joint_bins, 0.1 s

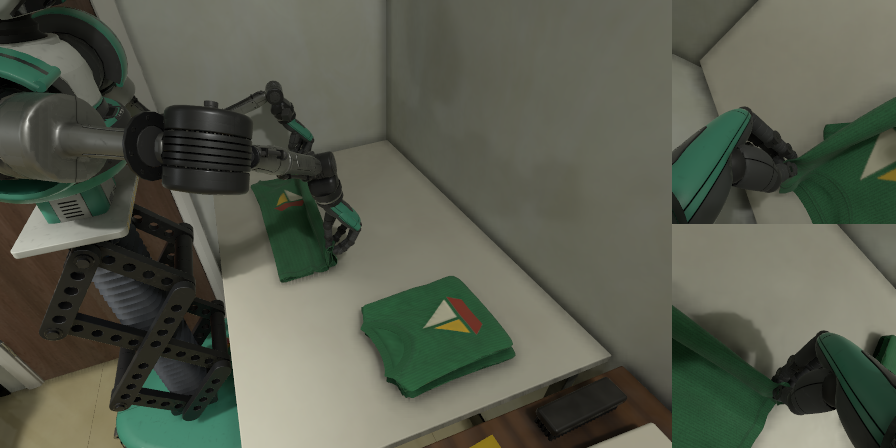R joints 93 37 -123 95 -106 51 -114, 461 -138 839, -40 1 -92, 92 1 -40, 0, tips 13 39 125, 22 51 126, 1 50 126, -12 47 122, -27 49 109. L joints 19 22 -7 95 22 -91 9, 477 277 850, -34 -1 -94, -94 -1 34, 0, tips 15 -37 125, 22 -52 126, 4 -50 125, -13 -47 122, -28 -49 109. Torso joints 326. Base. Camera 305 -790 1419, 20 76 -62, 95 -31 -8

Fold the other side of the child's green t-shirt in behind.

126 126 129 123 130 127 125 0 128 128 128 128 128 128 128 128 128 128 128 128 128 128 128 130 127 127 123 127 131 127 0 128 128 128 128 128 128 128 128 128 128 128 128 128 128 128 128 128 128 128
